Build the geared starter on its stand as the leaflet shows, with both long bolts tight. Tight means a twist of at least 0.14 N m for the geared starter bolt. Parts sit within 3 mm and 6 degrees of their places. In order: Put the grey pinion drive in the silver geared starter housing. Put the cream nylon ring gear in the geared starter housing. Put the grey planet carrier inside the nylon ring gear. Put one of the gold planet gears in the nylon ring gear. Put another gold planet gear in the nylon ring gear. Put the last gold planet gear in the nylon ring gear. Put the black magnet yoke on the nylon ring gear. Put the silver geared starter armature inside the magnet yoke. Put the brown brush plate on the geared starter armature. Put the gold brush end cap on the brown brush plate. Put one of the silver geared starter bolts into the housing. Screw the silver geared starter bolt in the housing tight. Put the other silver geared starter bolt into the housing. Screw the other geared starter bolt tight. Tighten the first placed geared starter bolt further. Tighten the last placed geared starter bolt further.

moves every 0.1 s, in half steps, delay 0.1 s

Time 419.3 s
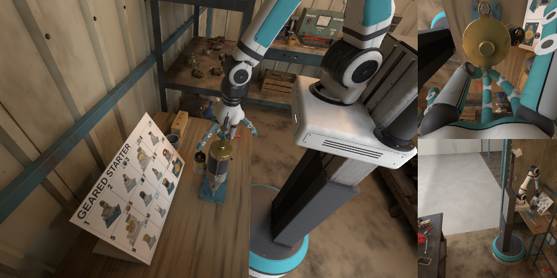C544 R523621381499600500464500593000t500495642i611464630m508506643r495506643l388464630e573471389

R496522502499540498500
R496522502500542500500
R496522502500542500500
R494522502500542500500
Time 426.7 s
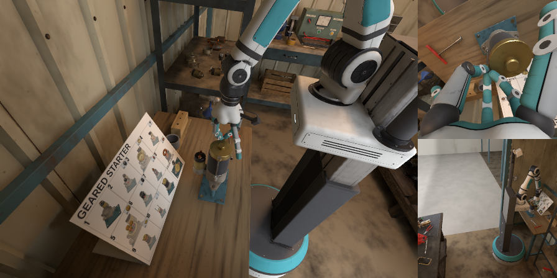C544 R522621381500600500400500492003t500490645i609464632m506508644r494508645l392465633e573470389

Rl495498495
Rl495498495
hold
hold
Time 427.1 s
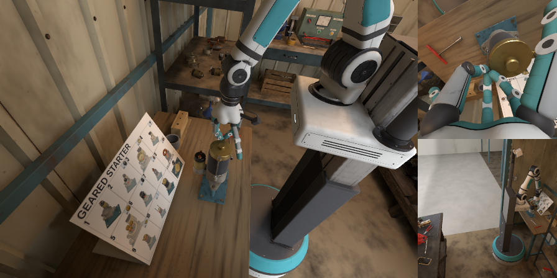C544 R522621381500600500400500492004t500490645i611464630m506508644r494508645l388463630e573470389

hold
R503514501
R503522501500504500500
R501520502500518500500l497500497
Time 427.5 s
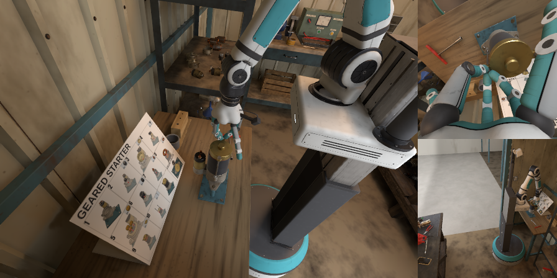C544 R522622381500600500400500492004t500489646i611464630m506508644r494508645l385462627e572471389

R503516503499532498500
R503516503500540500500
R503516503500542500500l498499497
R503516503500540500500
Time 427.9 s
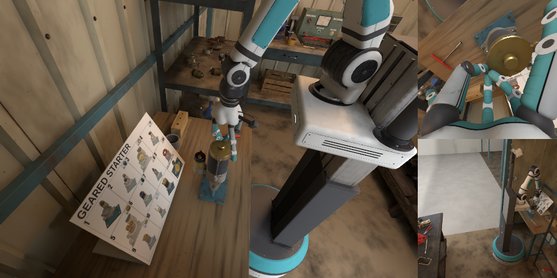C544 R522622380499600500401499511004t500489645i611464630m506507643r495510645l384463626e572471389

R503516503500540500500l498499497
R503516503500542500500
R503516501500542500500l495498495
R503516501500542500500
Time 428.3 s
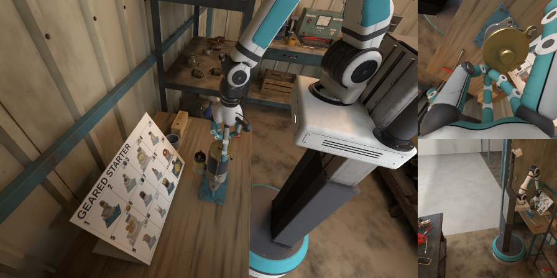C544 R522622381499600500408499539004t500490645i611464630m507506643r494510645l386463628e572471389

R503516503500540500500
R501516502500540500500l498500498
R501516502500542500500
R498514501500542500500m497499499
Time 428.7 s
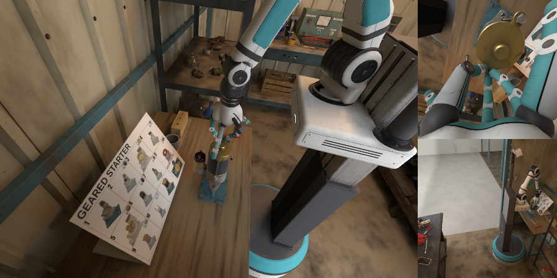C544 R522622381500600500423500564007t500489645i611464630m510508645r495510645l383462625e572471389

R496512500500542500500
R495512498500544500500
R493512499500544500500
R491512499501542502500
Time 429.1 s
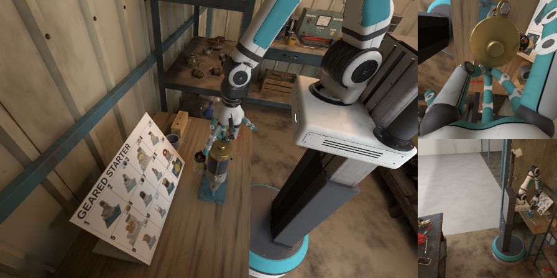C544 R523623381500600500445500583007t500491645i611464630m514507645r495509645l383462625e572471389

R490512497501542502500
R488514498501542502500
R487514499499542503500
R487514499499544503500
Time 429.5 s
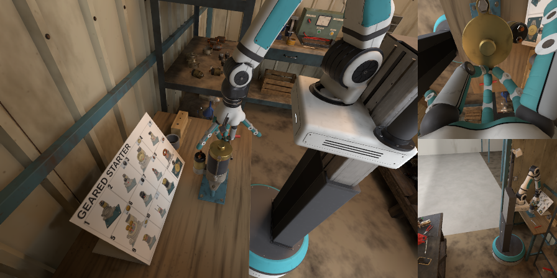C544 R524622381501600501471500596007t500491644i611464630m517506645r496508644l383462625e572471389

R484514498501544502500
R484512498500542500500
R483512500501542502500
R483512500501544502500
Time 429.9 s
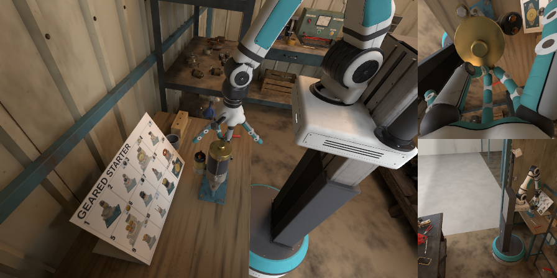C544 R525623381501600500500500600008t500493644i611464630m518507646r496508644l383462625e572471389

R481512501501544502500
R481512501501544502500
R480512504500544504500
R478512505500544504500
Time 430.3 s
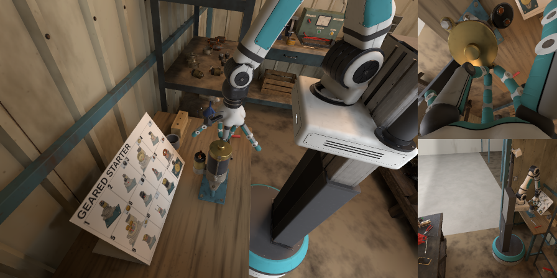C544 R525623380502600501529499596008t500493644i611464630m520505645r496508644l383462625e571471388

R476512503499544503500
R476512503499542503500
R475510508501542502500
R478508509502544504500m498498499
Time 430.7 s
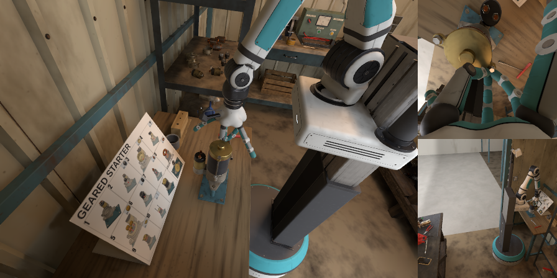C544 R525623379502600500555499583001t500497641i611464630m509510645r495509645l383462625e571471388

R478508509500544504500t500496502m498499499
R479508511500542504500t500496503
R479506513501542502500
R480504515501542502500
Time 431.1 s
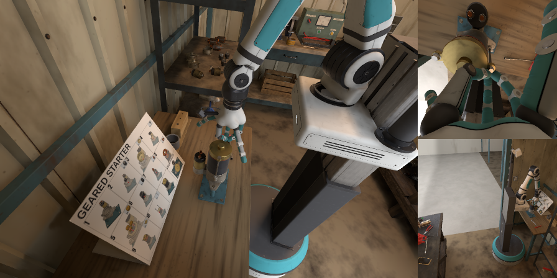C544 R525623379501600500578499563001t500499639i611464630m508510645r495510645l383462625e571472388

R482506514500538504500
R483506516500524504500t500495504
R485504517501510502500t500495504
hold
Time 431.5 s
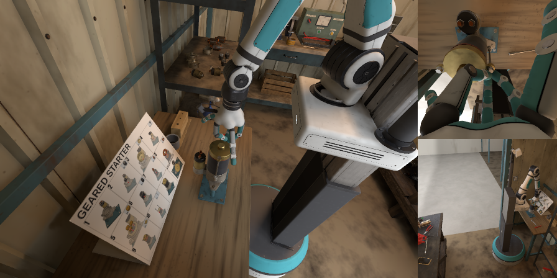C544 R524624379501600500591499542001t500501638i611464630m508510645r494510646l383462625e571471388

hold
hold
R484492515t500481510m501502501r497502501l504501504
R484480515t500474511m502504501r495504501
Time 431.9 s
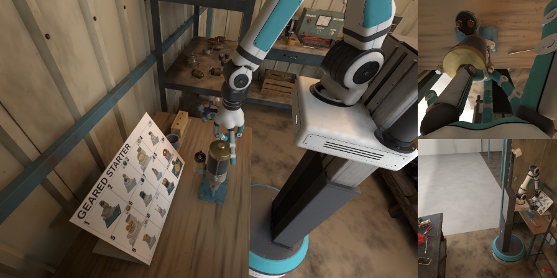C544 R524623379501600500591499542002t500502638i611464630m508510645r494510646l383462625e571471388

R482480514t500472511
Rt500473509
Rt500476508
Rt500498501
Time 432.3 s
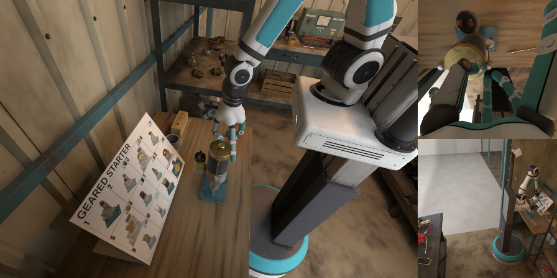C544 R523620380500600500591500542022t500478648i611464630m510514646r490514647l388464630e573470389

Rt500506499
Rt500509498
Rt500508497
Rt500506498
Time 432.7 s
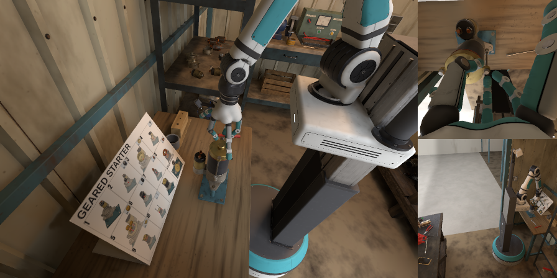C544 R522621381500600500591500541022t500478648i611464630m510514646r489514647l389464631e573470389

Rt500503499
Rt500501500
R503498501500478500500t500499500
R503498501500434500500
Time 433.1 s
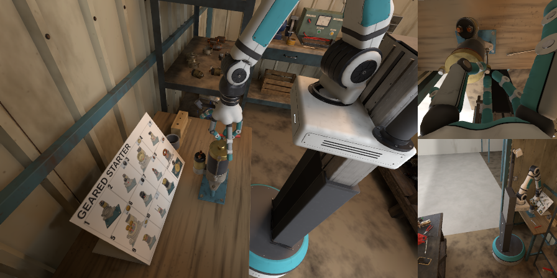C544 R522621381500600500591499541019t500483646i611464630m510514646r489514647l389464631e573470389

R503500501500404500500
R501500502500396500500
R501498502500394500500
R503498503498394501500
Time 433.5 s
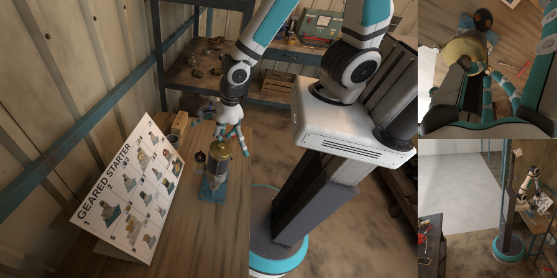C544 R522621381500600501551499586019t500482646i611464630m510514646r489514647l389464631e573470389

R503498503498394501500
R503498501500394500500
R503500501500394500500
R503500501500394500500
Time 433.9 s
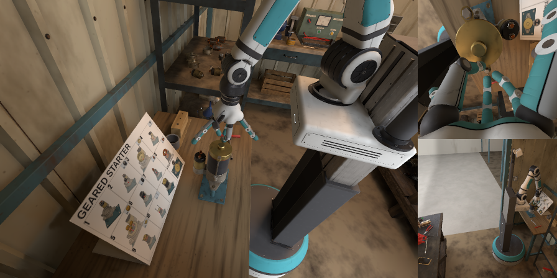C544 R522621381500600500473500596019t500482646i611464630m510514646r489514647l389464631e573470389

R501498502500394500500
R501498502500394500500
R503498501500394500500
R503500501500394500500
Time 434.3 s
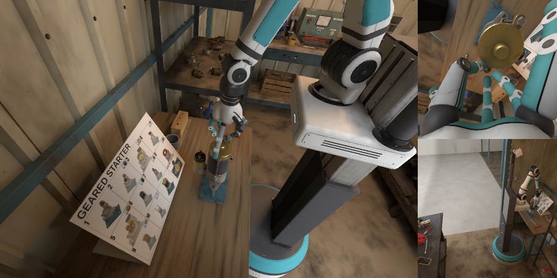C544 R522621381500600500408500539019t500482646i611464630m510514646r489514647l389464631e573470389

R503502501500418500500
R503504501500460500500
R503504501
hold
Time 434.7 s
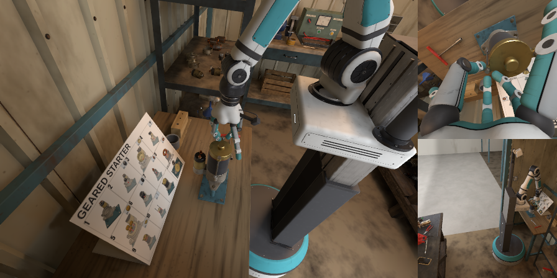C544 R522621381500600500400500493019t500482646i611464630m510514646r489514647l389464631e573470389

R503502503m501501501
Rm502501501
Rm502502502
Rt500503500i502500499m499499501r502497500
Rt500504500m498498501r503496500
Rt500504500i501500500m498497501r503496500
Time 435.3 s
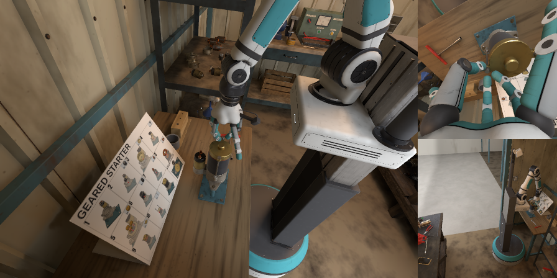C544 R522621381500600500400500492017t500483646i613464629m510513646r490513647l389464631e573471389

Rt500504500m498497500r503495499
Rt500504500m498497500
Rt500506497i498500501m497496498r504495497l499500499
Rt500515490i496501503m493490492r509489491l502501501
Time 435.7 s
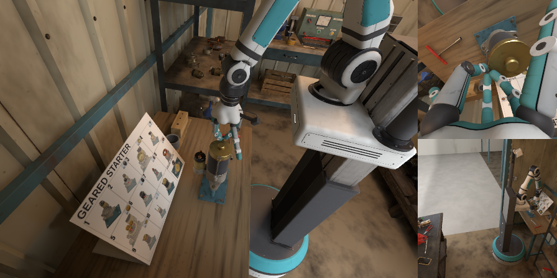C544 R522621381500600500400500493007t500487647i613464629m507509646r493509647l389464631e573471389

Rt500523483i494502505m488484486r513483485l505501504
Rt500519486i494502505m490486488r511485487l506502505
Rt500511493i494502505m493491493r509490492
Rt500512492i494502505r509490492l501500501
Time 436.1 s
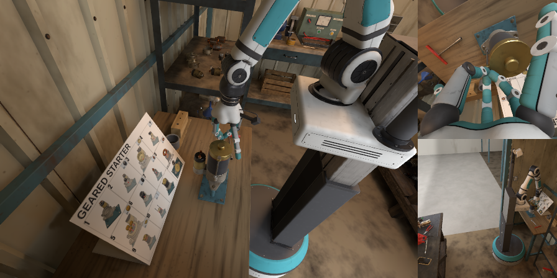C544 R522621381500600500400500492000t500494642i607466634m505506643r495505643l397467638e573470389

Rt500513491i494502504m492490492r509489491
Rt500513490i494502504r510489490
Rt500514490i494502504m490489491
Rt500515489i494502504r511488489
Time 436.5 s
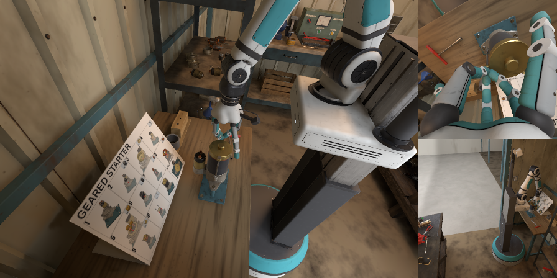C544 R522621381500600500400500492000t500494642i599468639m506505643r494504644l397466638e573470389

Ri508497493m490489490l494498495
Ri509497493
Ri510497492l495498495
Ri509497492l495499495
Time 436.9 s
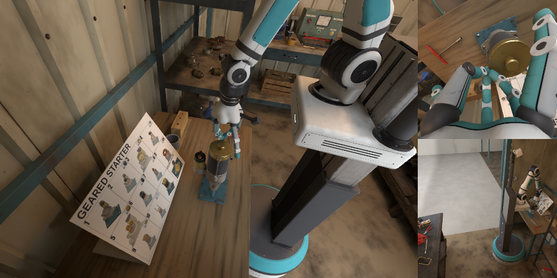C544 R522621381500600500400500492000t500494642i604466636m506505643r494504644l393465634e573470389

Rl495499495
Rl497499496
hold
hold
